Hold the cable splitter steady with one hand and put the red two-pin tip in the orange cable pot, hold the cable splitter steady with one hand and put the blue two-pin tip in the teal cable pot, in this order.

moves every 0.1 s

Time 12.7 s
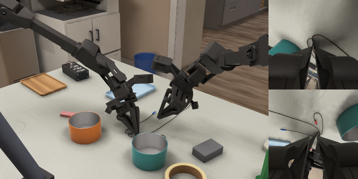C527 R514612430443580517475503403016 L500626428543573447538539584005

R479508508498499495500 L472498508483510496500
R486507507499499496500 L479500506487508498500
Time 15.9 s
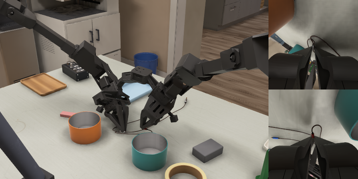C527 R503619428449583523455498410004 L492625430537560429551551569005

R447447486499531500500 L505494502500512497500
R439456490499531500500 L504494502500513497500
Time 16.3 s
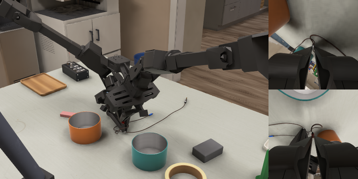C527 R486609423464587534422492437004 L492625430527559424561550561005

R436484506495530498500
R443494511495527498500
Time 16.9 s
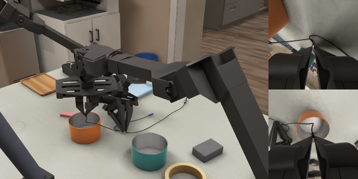C527 R462608427480591537404491472004 L492625430522559422566550557005

R487495509
hold
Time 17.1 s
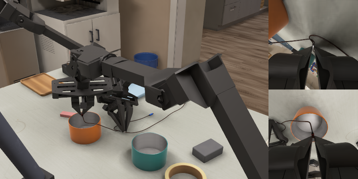C527 R460609429481591537404491473004 L492625430522559422566550557005

hold
hold
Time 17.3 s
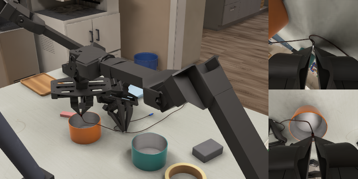C527 R460609429481591538404491473004 L492625430522559422566550557005

R501506506501500501500
R505520509500500500500 L504495502
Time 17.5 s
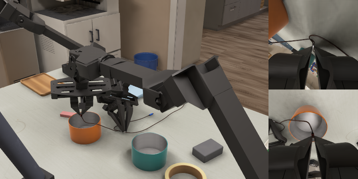C527 R460610429481591537404491473004 L492625430522559422566550557005

R504528513500500501500
R501527515501500502500
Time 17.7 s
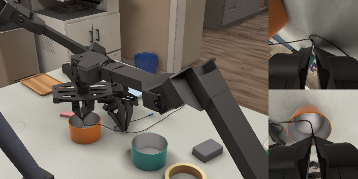C527 R461614431482591537404492473004 L492625430522559422566550557005

R497519514
R495509513503501503510
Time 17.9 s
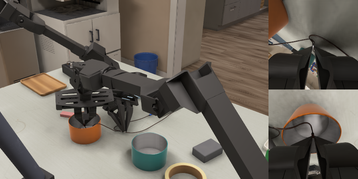C527 R461620432482591536404491473004 L492625430522559422566550557005

R494499510504501503509
hold
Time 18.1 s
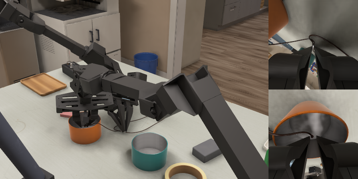C527 R460622433481591537404491474013 L492625430522559422566550557005

R497491506
hold
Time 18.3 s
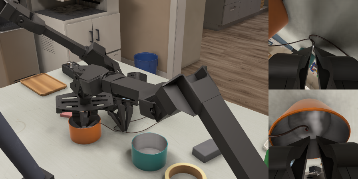C527 R460622434481591538404491474013 L492625430522559422566550557005

hold
R498491504502500501500
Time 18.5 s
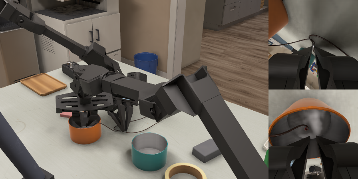C527 R460622434481591538404490474013 L492625430522559422566550557005

hold
hold
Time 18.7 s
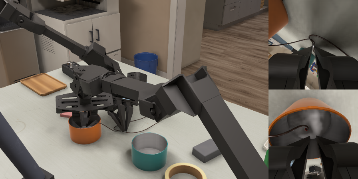C527 R460623434481591538404491474013 L492625430522559422566550557005

R498477500503500502500
R498465497
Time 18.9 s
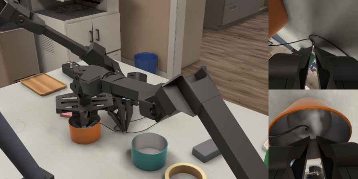C527 R460623434481591538404491474013 L492625430522559422566550557005

R499455494
R500442493504499504500
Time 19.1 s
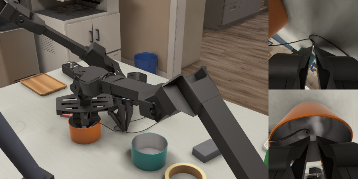C527 R461623433482591537404492474013 L492625430522559422566550557005

R509430494505500506500
R520425495505501509507
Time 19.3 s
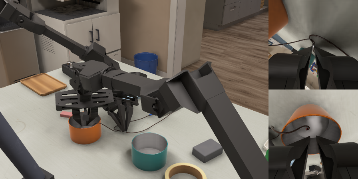C527 R461618431481591537404491474013 L492625430522559422566550557005

R536429494503504515500
R550437493502506521500
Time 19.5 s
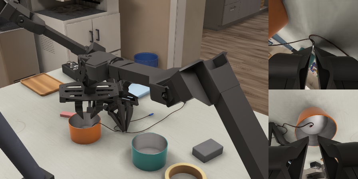C527 R465611430478591536404487474020 L492625430522559422566550557005

R560450491501508524500
R566462488500510524500 L503494501502501497500
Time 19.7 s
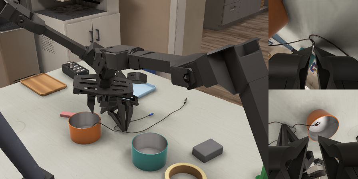C527 R474607428469588535406476478020 L492625430522559422566550557005

R570469485500513522500 L502488498509502496500
R571473484499515518500 L501483494518503494500
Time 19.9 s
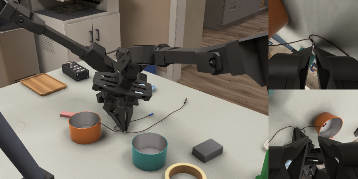C527 R485606426462586534408465484020 L492625430522560423566549557005

R567475488499516513500 L500482491528504492500
R560477493499515509500 L500481489533505491500
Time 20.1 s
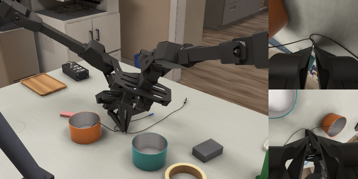C527 R496605423458584535409458493020 L492626429522569431567541562005

R551479503500514505500 L501480489535506491500
R543480513501513502500 L502480490535506490500
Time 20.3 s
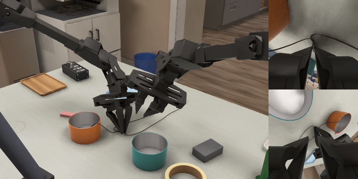C527 R504605423459584536410456501020 L491626428521580444570528566005

R534488521500513499500 L503479490534506490500
R525496526499512496500 L503479490533506490500
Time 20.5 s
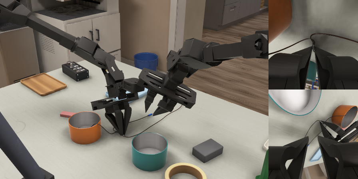C527 R510604425462585537410456508020 L491627426521589459572514567005

R512501532498512495500 L504478491532506490500
R502506534497512493500 L504478491531507490500
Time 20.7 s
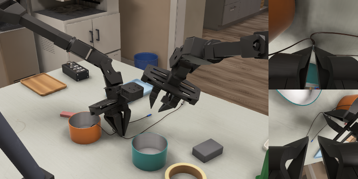C527 R513605429467586539410459515020 L490627425522594474574501567005

R495506538497513492500 L503480492531507490500
R490505540497513490500 L502483491531507491500
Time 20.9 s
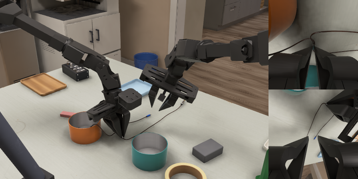C527 R514606433472588538410462521020 L490627424522596486576492564005

R489507541497514489500 L500490492530507493500
R490509541497515488500 L497496492528507496500
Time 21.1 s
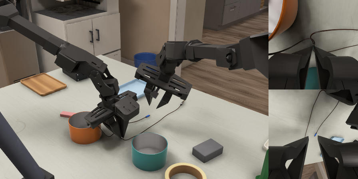C527 R512609441482591538410469532020 L490627423525597506578476558005

R491510536498514488500 L498497492524506497500
R493511531498513488500 L500498494518505498500
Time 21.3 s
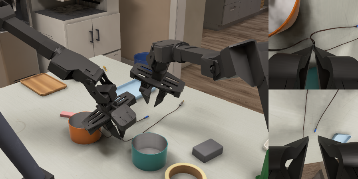C527 R511612447491593537412475540020 L490626422527594518579467552005

R495509522498510490500 L501498496512503498500
R496507514499508493500 L503497497506502498500
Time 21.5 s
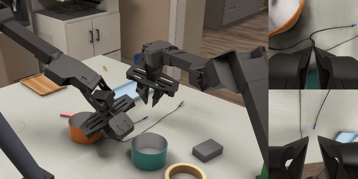C527 R510615450499594535413482546020 L489627422528593525580463547005

hold
R498496505
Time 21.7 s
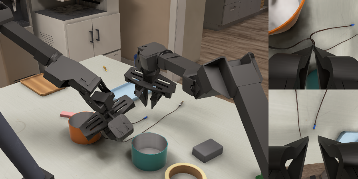C527 R510617451503594534414485550020 L489627422529592527580462546005

hold
hold
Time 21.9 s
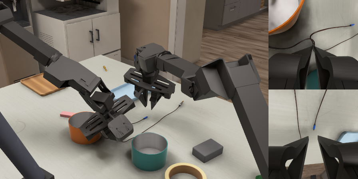C527 R509617451504594534415486550020 L489627422529592527580461546005

hold
hold
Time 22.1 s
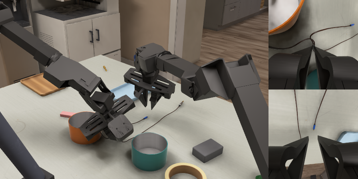C527 R510617451504594534415486550020 L489627422529592527580461546005

hold
hold
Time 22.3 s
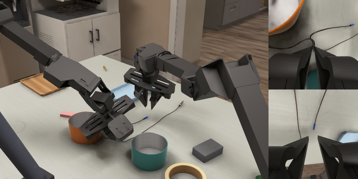C527 R509617451504594534415486550020 L489627422529592527580461546005

hold
R494499503501502500500
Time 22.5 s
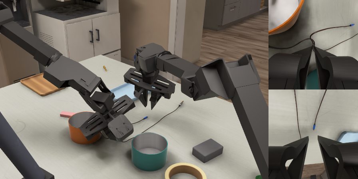C527 R509617451504594534415486550020 L489627422529592527580461546005

R490507503500503500500
R488514503
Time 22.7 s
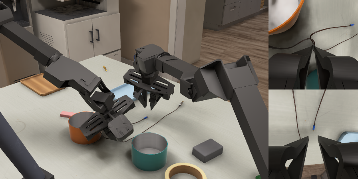C527 R509619452505594533415486552020 L489627422529592527580461546005

R489516503501502500500
R494517501500501499500
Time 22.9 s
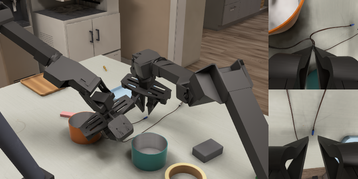C527 R507623451505595531416487553020 L489627422529592527580461546005

R498516498500501499500
R499510498
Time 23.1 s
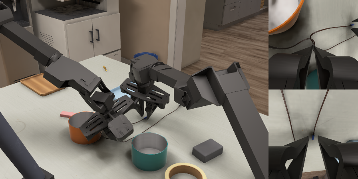C527 R507626451506595531416488553020 L489627422529592527580461546005

hold
hold
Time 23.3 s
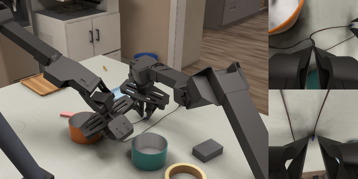C527 R507627451507595532416488553021 L489627422529592527580461546005

R501505498
R502506498500500500485
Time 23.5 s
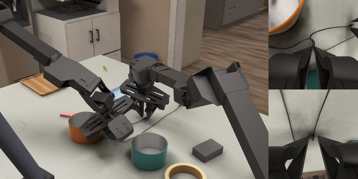C527 R507627451507595532416488553021 L489627422529592527580461546005

R502507498
hold
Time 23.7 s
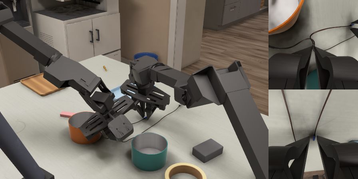C527 R507627451507595532416489553012 L489627422529592527580461546005

hold
R498502500500501501500
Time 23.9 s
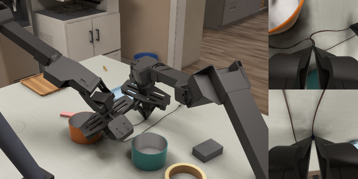C527 R508627451507594532416488553005 L489627422529592527580461546005

R497482502501504505500
R496461505502507509500
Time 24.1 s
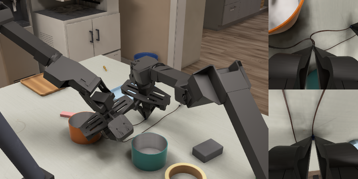C527 R508627451507595532417488554004 L489627422529592527580461546005

R496452503501510513500
R498448500500513515500
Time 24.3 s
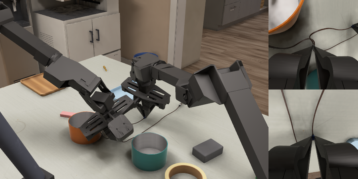C527 R507625450504596529420485558004 L489627422529592527580461546005

R502449493497518518500
R505447487495522521500
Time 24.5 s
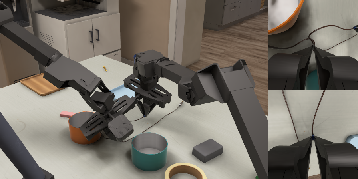C527 R507623449499597525427482566004 L489627422529592527580461546005

R510446483494524523500
R514447481493525524500
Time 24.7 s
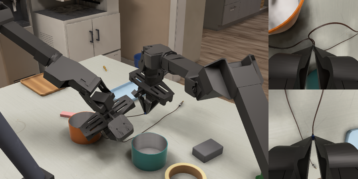C527 R508619446491598520438479576004 L489627422529592527580461546005

R515446480494526523500
R514446478495527523500
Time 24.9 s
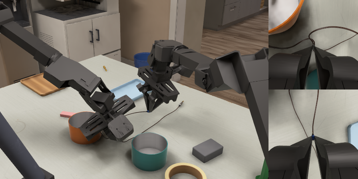C527 R510615442482597515452478585004 L489627422529592527580461546005

R510449473495528521500
R505454468495529520500
